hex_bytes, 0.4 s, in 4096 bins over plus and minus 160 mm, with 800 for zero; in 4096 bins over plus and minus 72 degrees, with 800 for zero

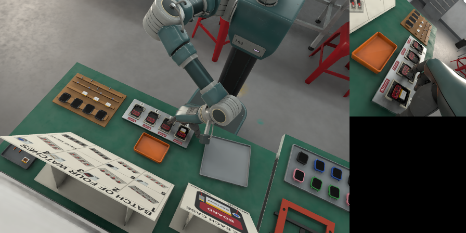R 101 782 381, 1 100 -1, -90 2 44, 72, tips 15 -12 123, 15 106 124, 7 43 74, -10 40 66, -21 39 60. Base. Camera 827, 8 87 48, 100 -9 0

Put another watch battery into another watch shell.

81FA687CC8008008007BD7FF8D67F77FF756816800800800800800800800800800800800800
